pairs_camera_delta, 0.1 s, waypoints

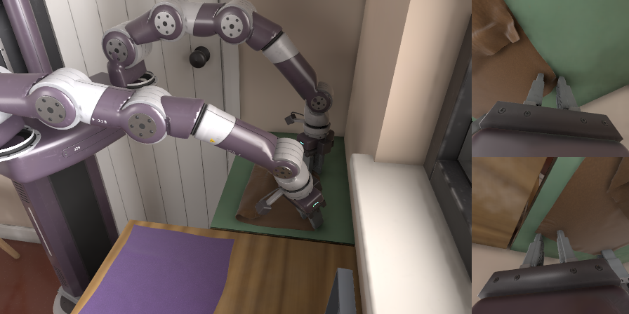R 180 143 845, 37 63 68, -53 -46 71, 29. L 217 37 1010, 3 83 55, 85 -32 43, 27. Base. Camera 1371, -3 -83 -55

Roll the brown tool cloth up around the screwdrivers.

R: position x=-5 y=+3 z=+9 rotation rx=+0.0 ry=-0.6 rz=+0.1 grip=-10 | L: position x=-5 y=+4 z=-1 rotation rx=-0.1 ry=+0.1 rz=-0.2 grip=-10 | base forward=+0 left=+1 turn_left=+0.0
